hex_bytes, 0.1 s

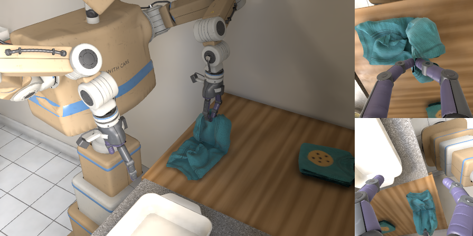R -148 636 688, 12 99 8, -58 0 81, 106, tips 0 -62 146, 0 61 146. L 113 690 968, 0 100 0, 60 0 80, 0, tips 0 10 145, 0 -5 147. Base. Camera 1720, 0 58 81, 100 0 0

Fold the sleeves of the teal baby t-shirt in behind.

7FA7FE80180080080028080080080080080080082388980280F7F97C6FFD8008008008008008007F47C77C6
